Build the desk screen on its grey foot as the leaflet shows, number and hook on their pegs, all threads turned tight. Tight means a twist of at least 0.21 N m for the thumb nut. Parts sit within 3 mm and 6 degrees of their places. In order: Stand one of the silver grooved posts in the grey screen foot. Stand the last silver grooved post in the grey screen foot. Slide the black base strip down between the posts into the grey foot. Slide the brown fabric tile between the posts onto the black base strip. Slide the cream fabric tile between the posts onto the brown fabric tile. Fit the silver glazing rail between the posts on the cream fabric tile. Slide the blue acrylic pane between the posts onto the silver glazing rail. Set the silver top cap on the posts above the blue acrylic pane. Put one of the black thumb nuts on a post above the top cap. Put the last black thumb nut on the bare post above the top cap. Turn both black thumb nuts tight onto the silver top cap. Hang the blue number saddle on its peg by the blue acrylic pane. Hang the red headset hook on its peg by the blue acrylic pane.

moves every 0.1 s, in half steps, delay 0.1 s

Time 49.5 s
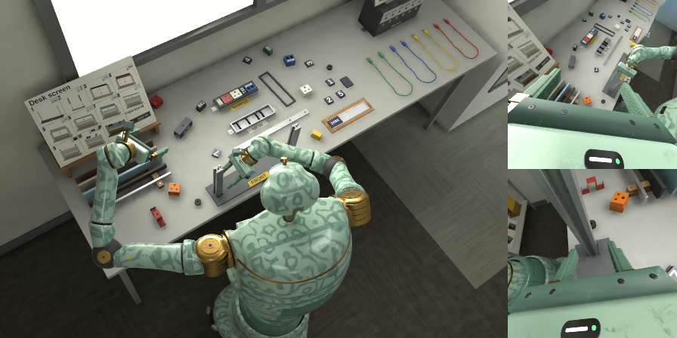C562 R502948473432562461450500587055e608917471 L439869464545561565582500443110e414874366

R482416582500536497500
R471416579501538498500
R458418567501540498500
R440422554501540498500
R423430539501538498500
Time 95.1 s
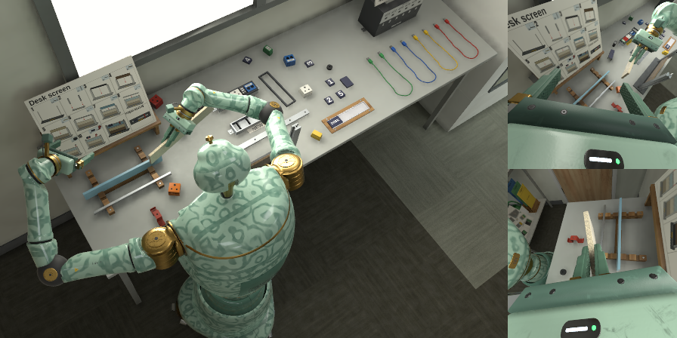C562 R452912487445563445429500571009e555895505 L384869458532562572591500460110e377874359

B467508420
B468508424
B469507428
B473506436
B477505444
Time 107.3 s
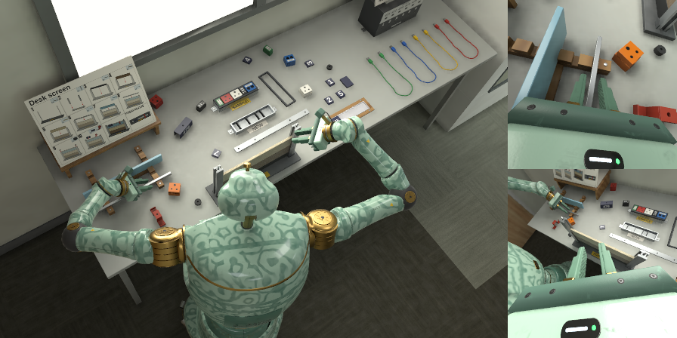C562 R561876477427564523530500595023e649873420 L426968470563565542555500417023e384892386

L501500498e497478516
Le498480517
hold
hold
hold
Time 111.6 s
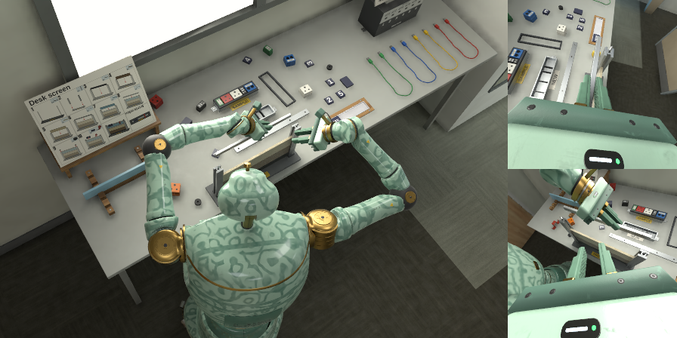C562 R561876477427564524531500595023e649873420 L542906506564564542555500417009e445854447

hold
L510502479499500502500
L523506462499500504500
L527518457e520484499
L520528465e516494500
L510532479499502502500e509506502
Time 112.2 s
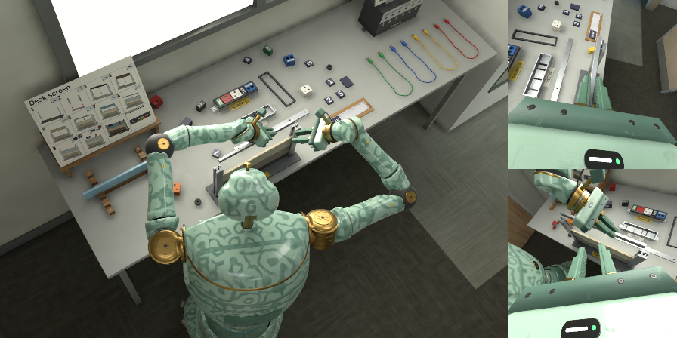C562 R562876477427564524531500595023e649873420 L546909498562566542555501417009e449852447

L504530493
L503520500
L503514500
L500514500501498498500
L500518500503498497500
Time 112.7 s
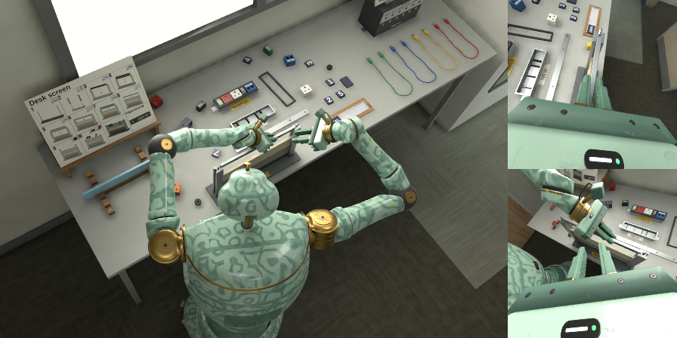C562 R561876477427564524531500595023e649873420 L547915498563566542555501416009e450855448

L500514500503500497500
hold
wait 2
L498498499
hold
L497498497
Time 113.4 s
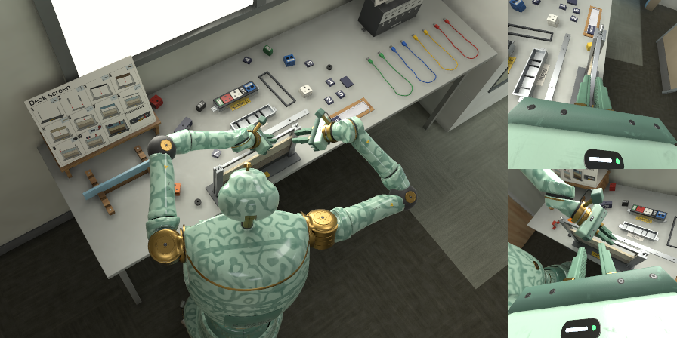C562 R561876477427564524531500595023e649873420 L547917498563565542555501416009e449857448

hold
hold
hold
L501506498
L501524498
L498540499
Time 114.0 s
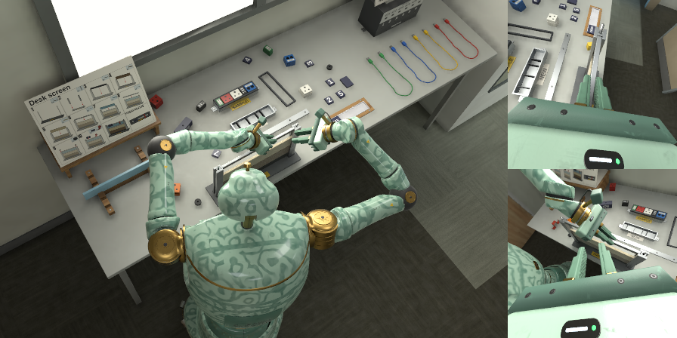C562 R561876477427564524531500595023e649873420 L547919498563565542555501416009e449859448

L497548500
L498544499
L500532497
L498522499
L498516499
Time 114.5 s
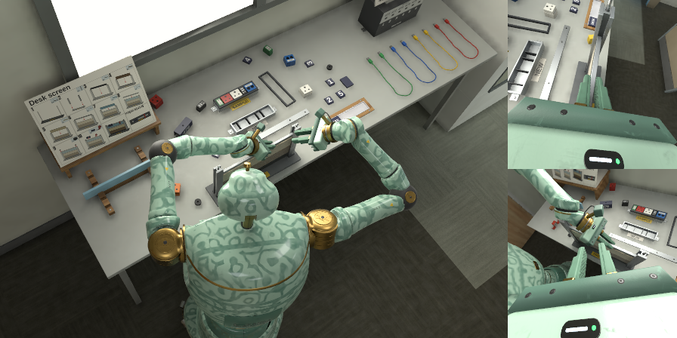C562 R561876477427564524531500595023e649873420 L547929498564565542555501416009e449867449

L500512500
L500504500
L500504500
hold
hold
Le494516500
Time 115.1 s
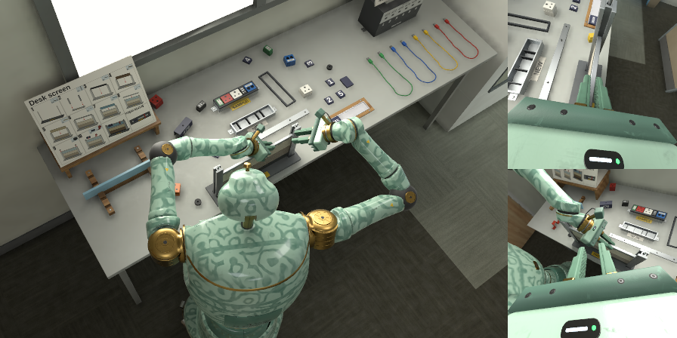C562 R561876477427564524531500595023e649873420 L547930498564565542555501416009e449868449

Le487538499
Le484556497
Le484564494
Le488566492
Le492548493
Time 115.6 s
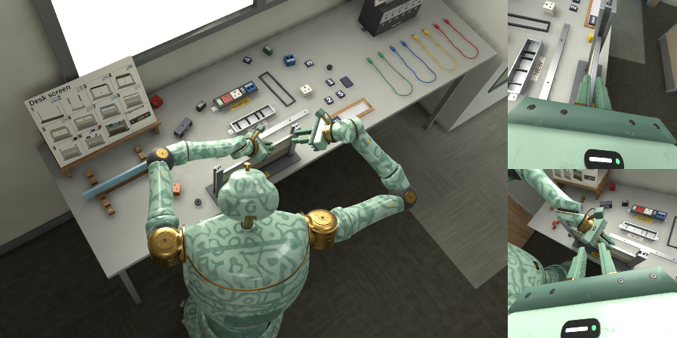C562 R561876477427564524531500595023e649873420 L547930498564565542555501416009e446880448

hold
hold
L500498500
hold
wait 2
L498500499500500500514
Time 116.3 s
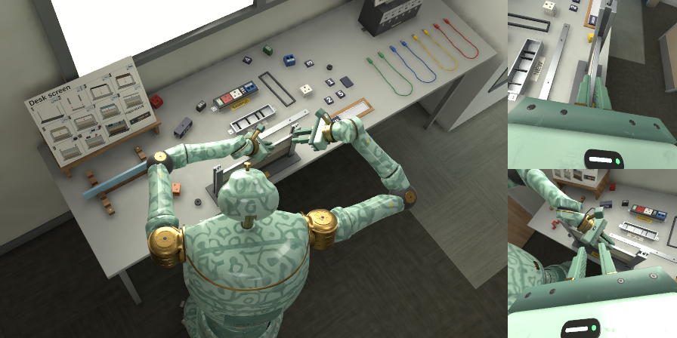C562 R561876477427564524531500595023e649873420 L547930498564565542555501416009e445883448

hold
hold
hold
L501498498
L498482499
L493460499
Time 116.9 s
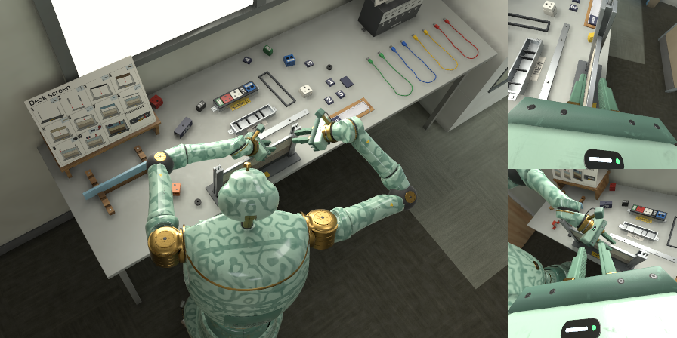C562 R561876477427564524531500595023e649873420 L547929498564565542555501416023e445882448

L466446497
L434440493
L407446491
L394452490
L390464489500500500500e402470460
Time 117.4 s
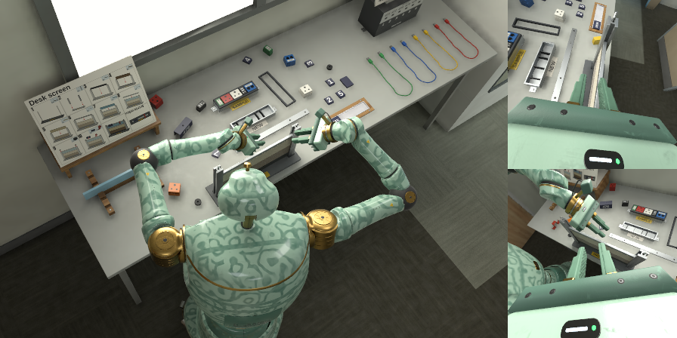C562 R561876477427564524531500595023e649873420 L529915496564564543555501417023e428874444

L389476488e406478453
L386494488e410492445
L384508490e415502439
L384524490498500499500e420512436
L387534489e427518434
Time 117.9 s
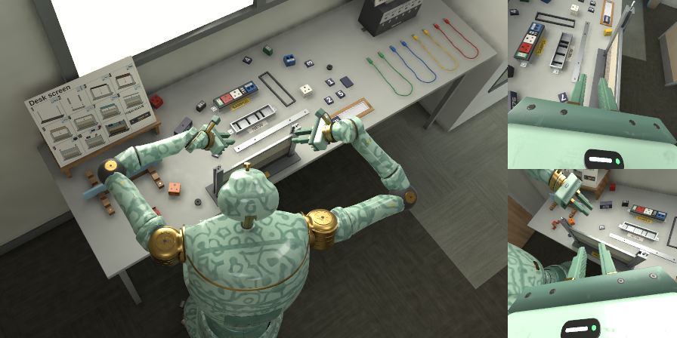C562 R561876477427564524531500595023e649873420 L500914494564564543555501417023e405872430

L390542489e436522434
L392542490e444520433
L390542489
L390542489500500500500
L392542490
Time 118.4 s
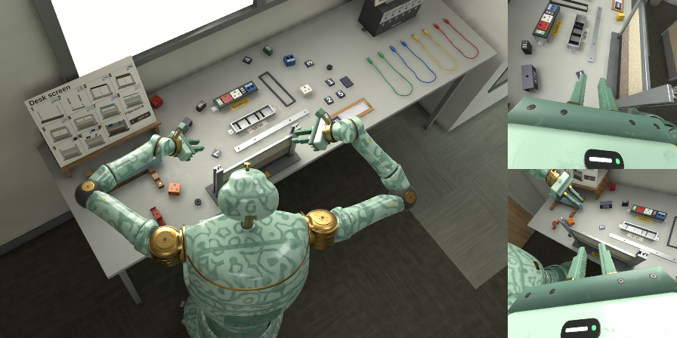C562 R561876477427564524531500595023e649873420 L471925491564564543556500417023e391878412

L392542490
L392540490
L392540490
L392542490
L392542490501500498500
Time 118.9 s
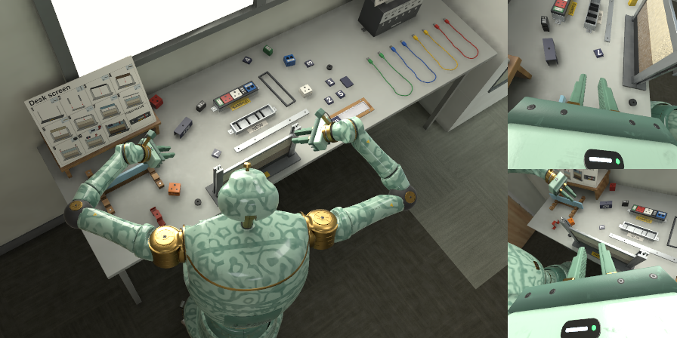C562 R561876477427564524531500595023e649873420 L443936489564564543556500417023e385883399

L394540490
L394538490
L412534492
L433526495
L463514497
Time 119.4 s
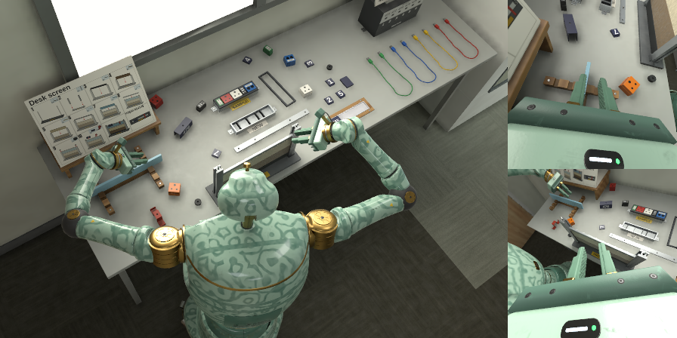C562 R561876477427564524531500595023e649873420 L419945487565563543556500417023e384887394

L486504498
L498500499
L500500500
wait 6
L503500500
hold
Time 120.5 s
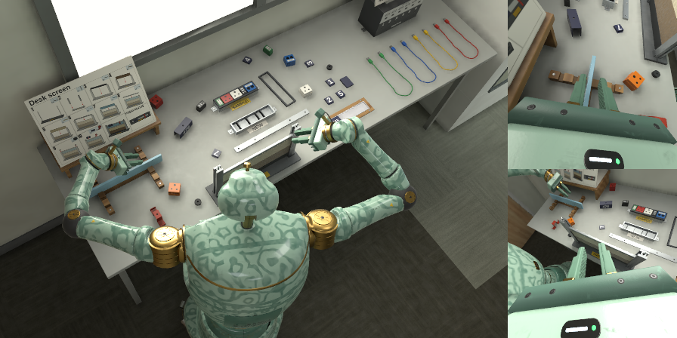C562 R561876477427564524531500595023e649873420 L417946487564563543556500417023e384887395

hold
hold
L500514500
L502532501500502500500e507508514
L502548501
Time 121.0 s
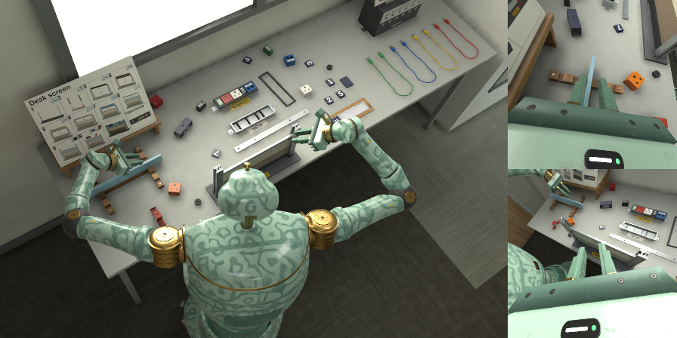C562 R561876477427564524531500595023e649873420 L417948487564563543555500417023e385888396

L500552500
L501550498
L500538500
L500524500
hold
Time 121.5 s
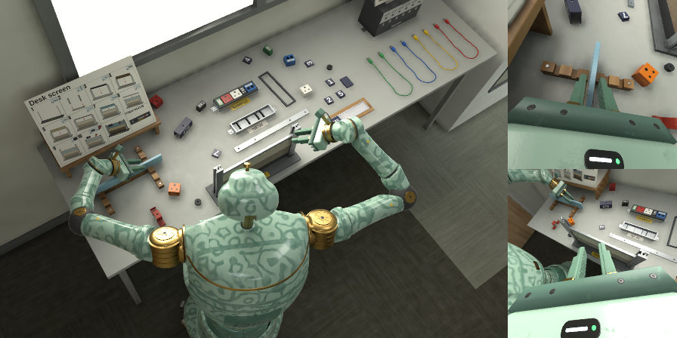C562 R561876477427564524531500595023e649873420 L418960487565563542555500416023e388893399

hold
hold
L501498498500500500477
hold
hold
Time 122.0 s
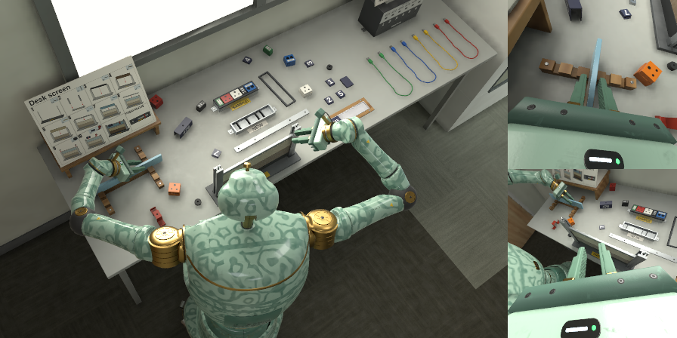C562 R561876477427564524531500595023e649873420 L418961487565563542555500416009e388893399

hold
L500486500
L503464500
L521442503
L551434505
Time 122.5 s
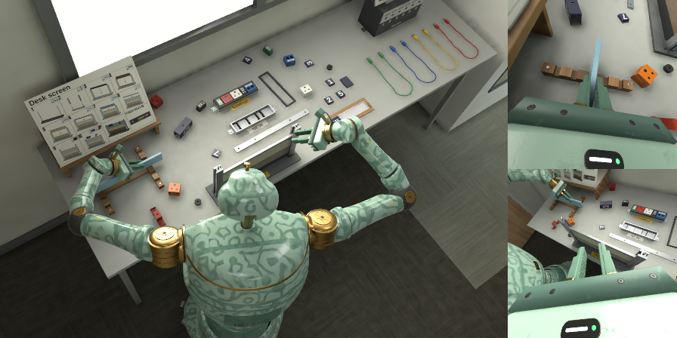C562 R561876477427564524531500595023e649873421 L419955487565563543555500417010e386890397

L580432509
L593436512
L597438513
L599440512
L600440510e509472535
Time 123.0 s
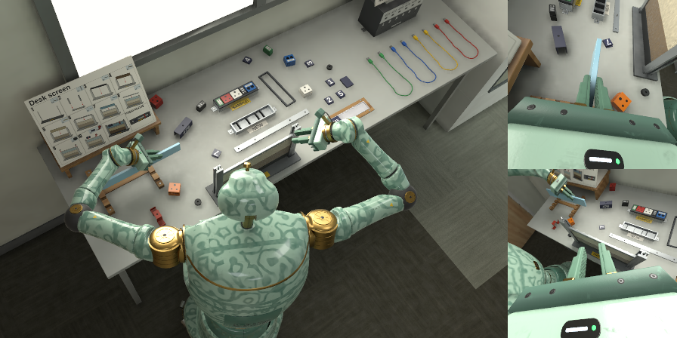C562 R561876477427564524531500595023e649873421 L442939490565563543555500417010e386884400

L599438512
L597438513
L596440512
L599440512
L599440512
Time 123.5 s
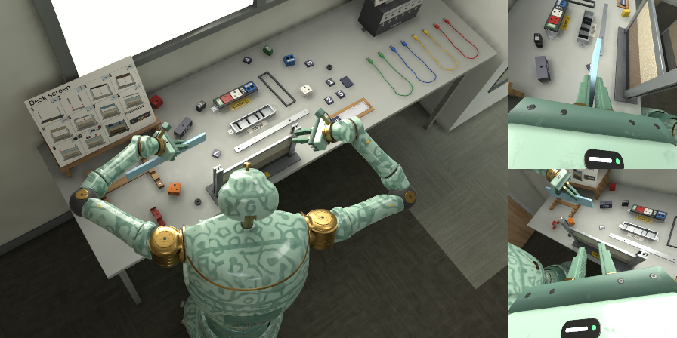C562 R561876477427564524531500595023e649873421 L468923494565563543555500416010e391877412

L599440512
L599438512e544458559
L596440512
L599440512
L600448513
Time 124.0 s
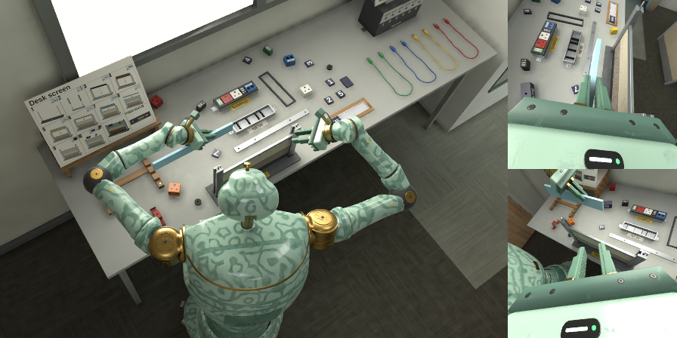C562 R561876477427564524531500595023e649873420 L494908498565563542555500416010e403867427

L603454513
L606462513
L610468514
L610480514500498500500
L607488514e594482542
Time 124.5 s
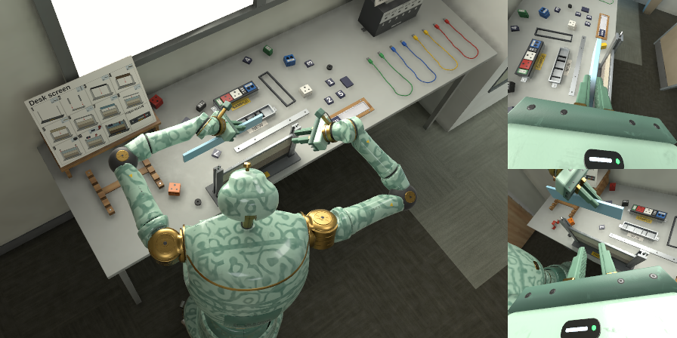C562 R561876477427564524531500595023e649873420 L522899502565563543555500417010e424861441

L596494512
L577498509
L549498505
L520498501
hold
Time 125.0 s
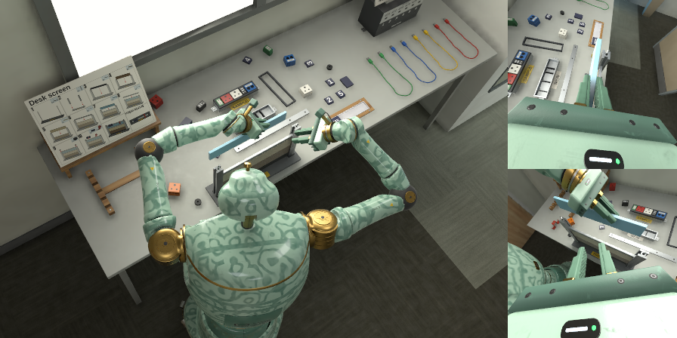C562 R561876477427564524531500595023e649873421 L539899504565563543555500417010e439860447

hold
hold
L498500499499500502500
hold
hold
hold
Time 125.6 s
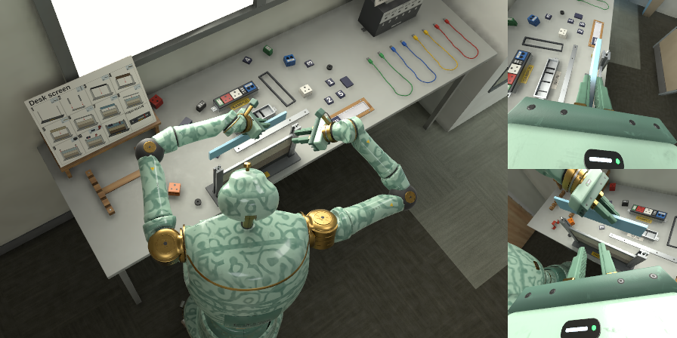C562 R561876477427564524531500595023e649873420 L539899504564563543555500417010e439860447

L516498490
L534500482499502502500
L549506477499502504500
L549512477
L534522482
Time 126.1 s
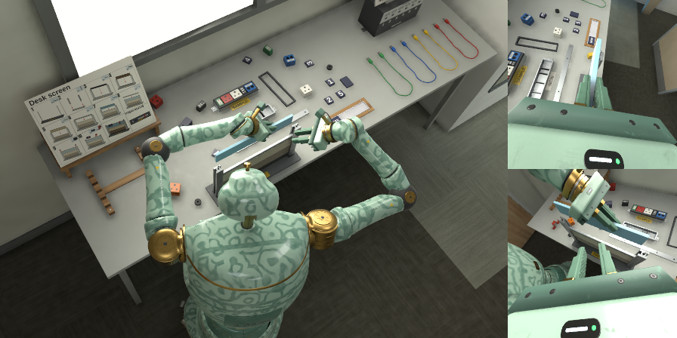C562 R561876477427564524531500595023e649873421 L548900500564565542555500416010e446859448

L514530491499500502500
L500528497
L498522499
L500514500
L503510500500500500500
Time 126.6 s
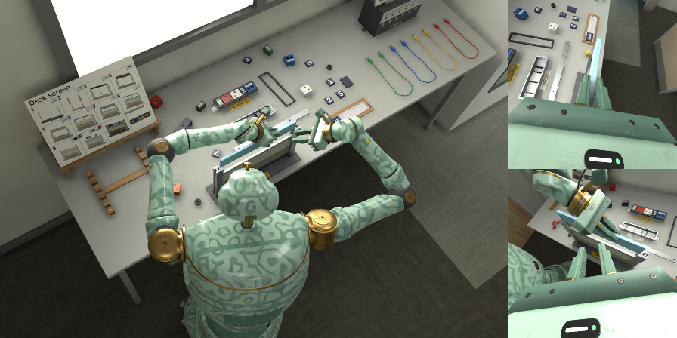C562 R561876477427564524531500595023e649873421 L550907499564565542555500416010e448863449

L501512498501500498500
L498516499503500497500
hold
L498502499
hold
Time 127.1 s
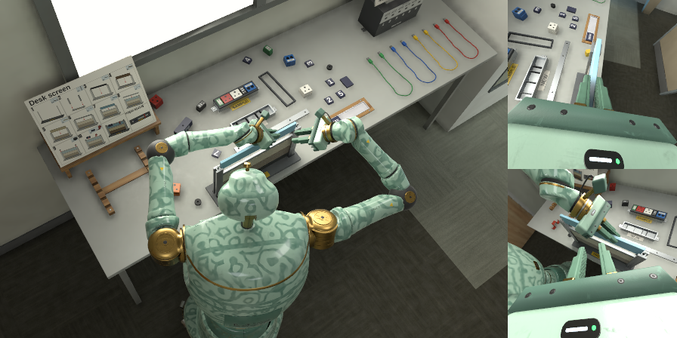C562 R561876477427564524531500595023e649873421 L550910499565563543555500416010e447866449

hold
L498508499
L497528497
L498538496
L498534499
L498528499
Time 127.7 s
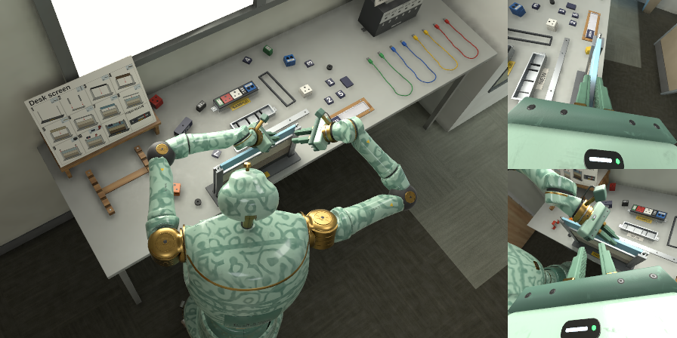C562 R561876477427564524531500595023e649873421 L550916499565563542555500416010e447870449

L498522499
L500514497
hold
hold
hold
L500498500
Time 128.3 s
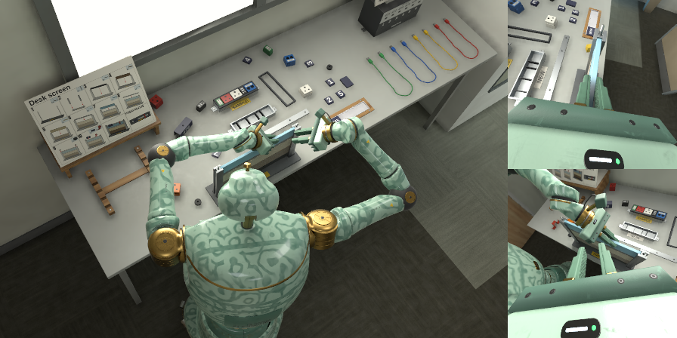C562 R561876477427564524531500595023e649873420 L550919499565563543555501416010e448872449

hold
hold
hold
L500500497500500500513
hold
hold
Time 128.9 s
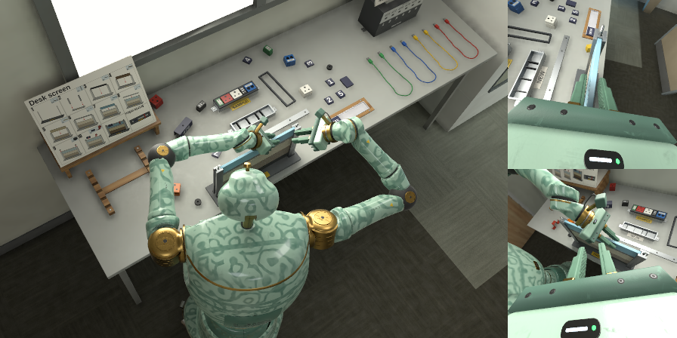C562 R561876477427564524531500595023e649873421 L550919499565563543555500416023e448872449

hold
L500498500
L498482499
L493460496
L465448485
L433448473
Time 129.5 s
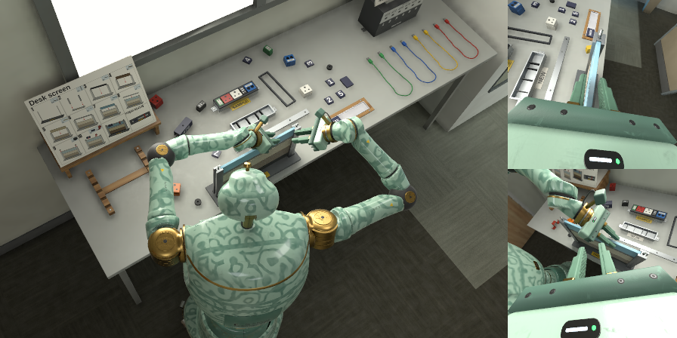C562 R561876477427564524531500595023e649873421 L549914499565563543555500416023e444868449

L410454464
L398458462e401466464
L395464459e399468454
L395464459499500502500
L395464459
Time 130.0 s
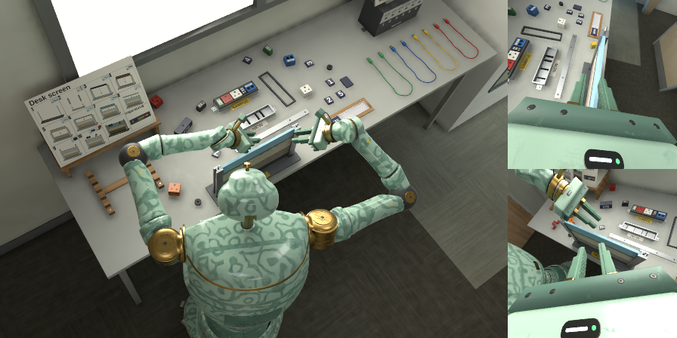C562 R561876477427564524531500595023e649873420 L524903490565563543555501417023e419860439

L395464459
L395466459
L395464459499500502500
L396464458e423488409
L396464458
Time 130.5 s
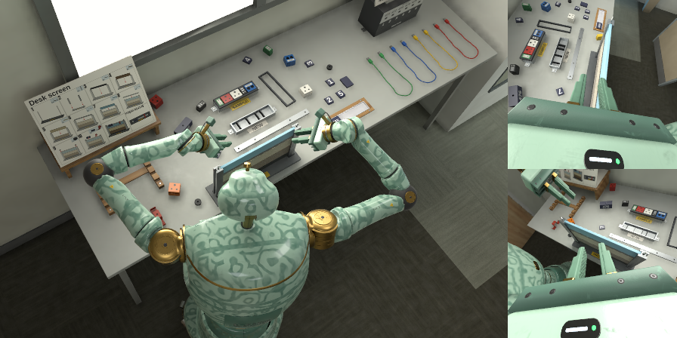C562 R561876477427564524531500595023e649873420 L497893479564563543556501417023e396857418

L397464460497500500500
L394462461
L394464458499500502500
L395464459
L397464460
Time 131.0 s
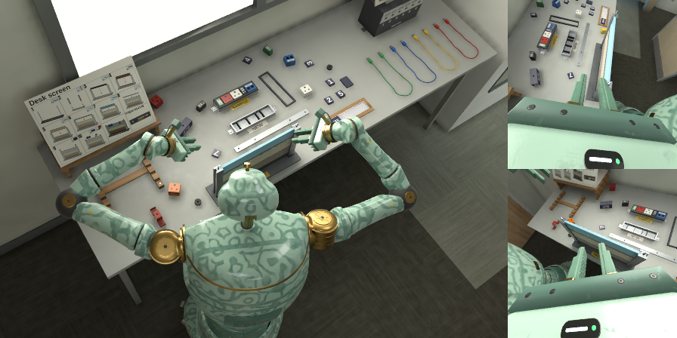C562 R561876477427564524531500595023e649873420 L470884469564564543556500417023e383861392

L400466463
L415470466
L434476475497498500500
L461486484
hold
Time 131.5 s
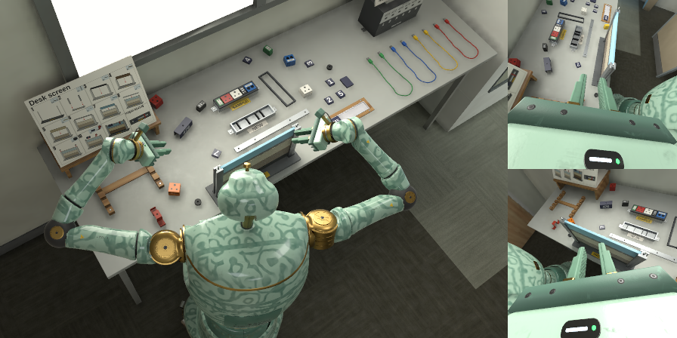C562 R561876477427564524531500595023e649873420 L448876461563564544557500418023e380864377

hold
hold
hold
B500498502
B500494505
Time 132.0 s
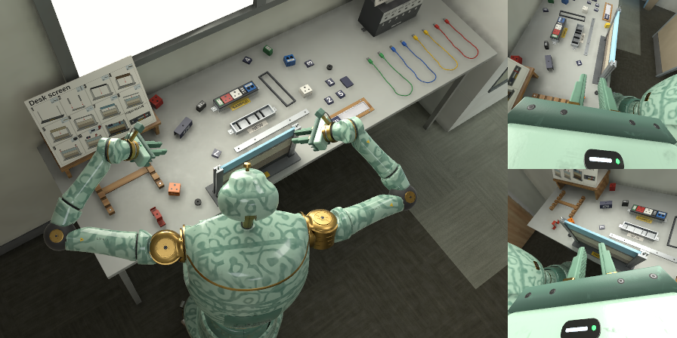C562 R561876477427564524531500595023e649873421 L447876461563564543557499418023e380864376

B500488510
B500482515
B500476520
B501471525
B501467529
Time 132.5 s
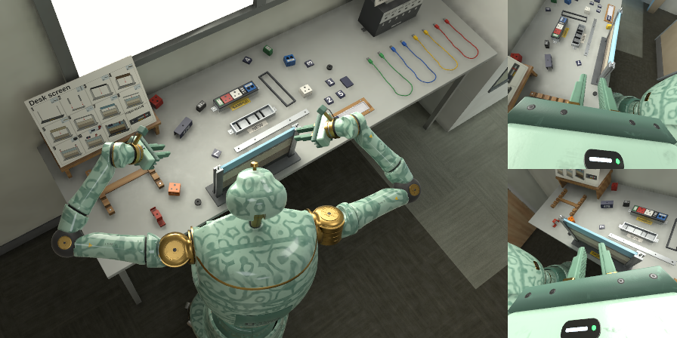C562 R564876481426564519525500597023e655873430 L452876458560564547562499421023e389864370

B501462533
B501457537
B501452541
B502448544
B502445547
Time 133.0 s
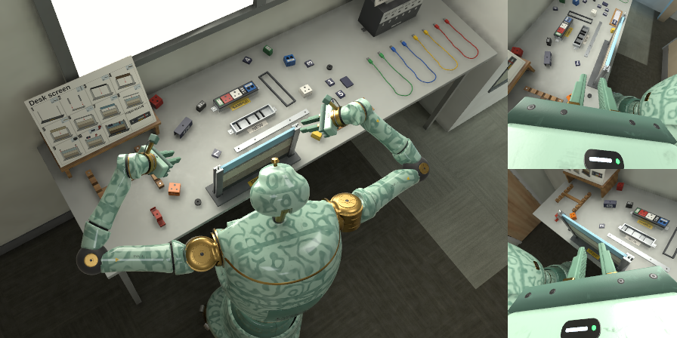C562 R570876490424564509512500599023e667873453 L461876452553564555572499431023e412865356

B502443549
B502440551
B503437554
B503436555
B503436555
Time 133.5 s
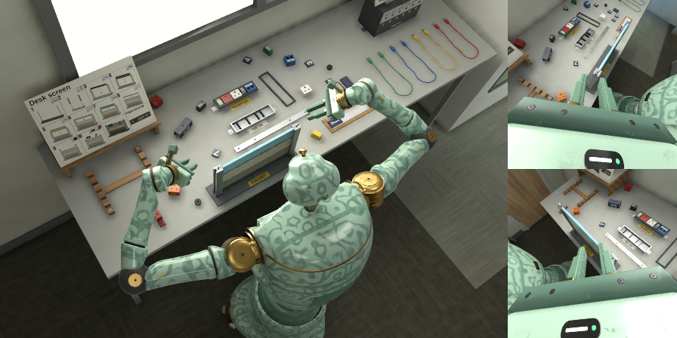C562 R575876505423564494493500600023e677873486 L476876447542564564584500445023e445864343

B503435556
B503436555
B503436555
B503437554
B503438553
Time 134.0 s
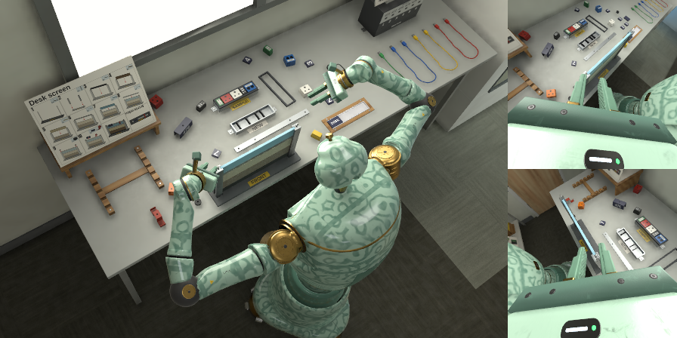C562 R577876521426564479473500596023e682873523 L492876444528564571593499463023e482865336

B502441550
B502443549
B502447546
B502450543
B501454539
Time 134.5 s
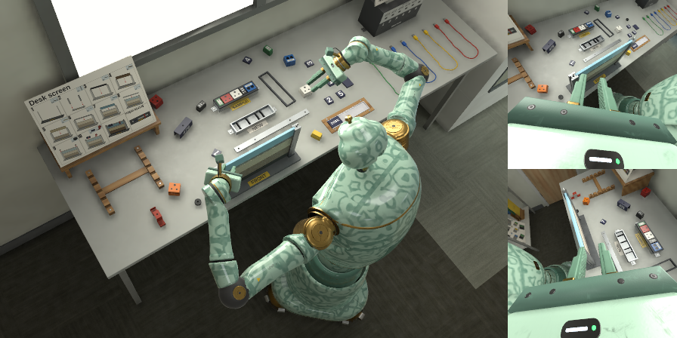C562 R577876535431564467457500590023e679873554 L506876445516564575598499480023e515864337

B501458536
B501463531
B501468528
B500473523
B500478519
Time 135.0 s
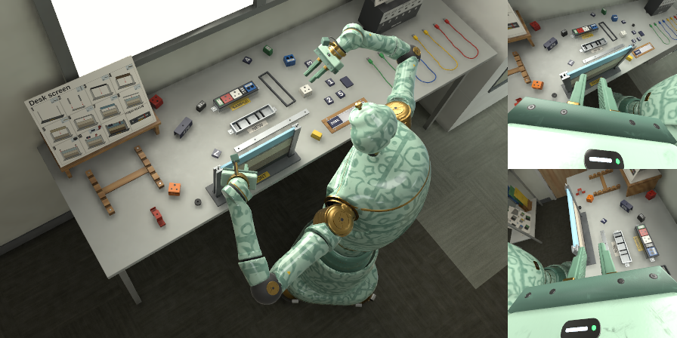C562 R576876544435564459447500585023e675873574 L515876446507564576600499491023e536864340

B500484514
B500490509
hold
hold
hold
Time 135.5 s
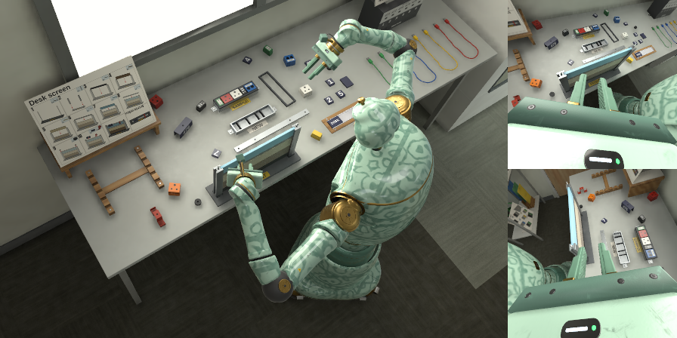C562 R575876546436564457445500583023e674873579 L517876446505564576600499494023e541864341

hold
hold
R494522498500500500521
R484546494
R475574492
R468590491
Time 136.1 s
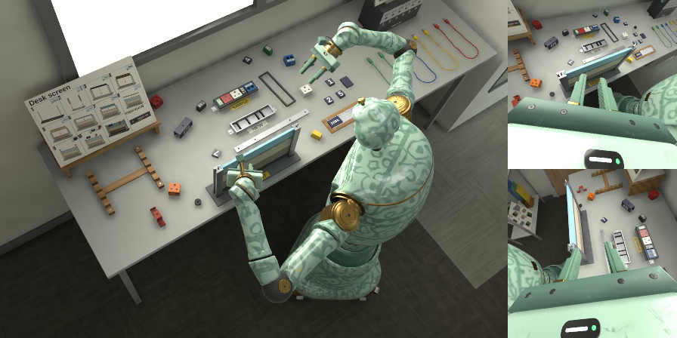C562 R573882545436564458445500583044e673876579 L517876446505564576600499494023e541864341

R465600491
R464604490
R464606490
R462608488500498500500
R462608488
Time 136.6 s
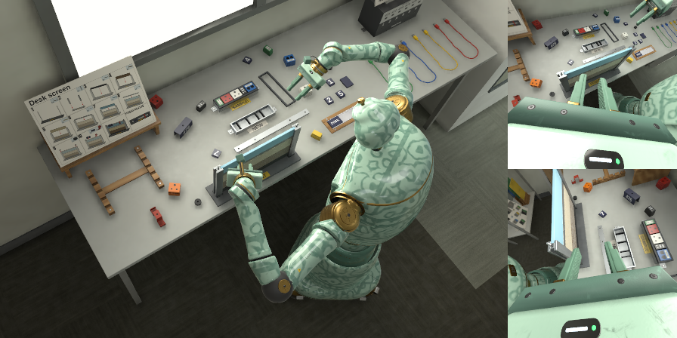C562 R563909543436564457445501583044e667886579 L517876446505564576600499494023e541864341

R464606490
R464606490
R464606490503500500500
R463604491
R465598491e462546483
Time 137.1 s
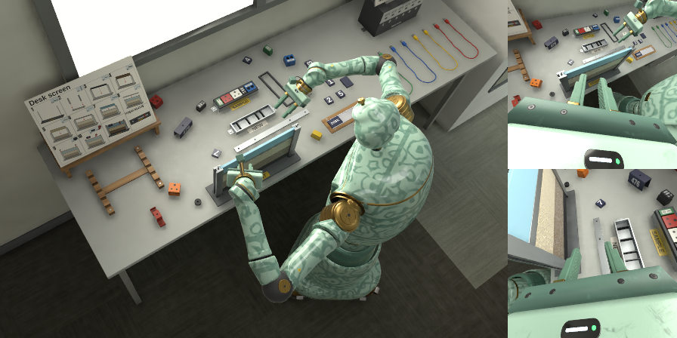C562 R553937540437565456443500582044e657900576 L517876446505564576600499494023e541864341

R473582492
R478562494
R489534498
hold
R500500500
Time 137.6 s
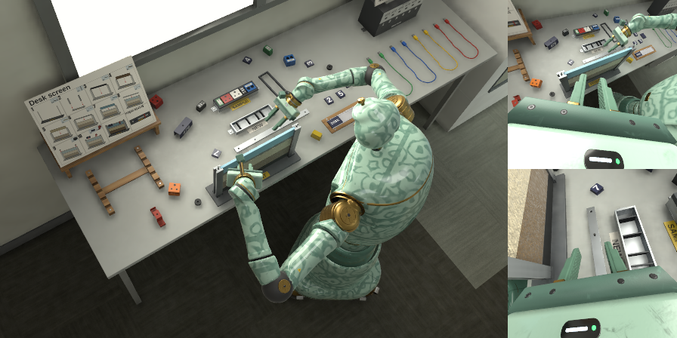C562 R547953539437565457443500582044e652907573 L517876446505564576600499494023e541864341

hold
hold
hold
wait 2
R500516503
R499534504500502500500
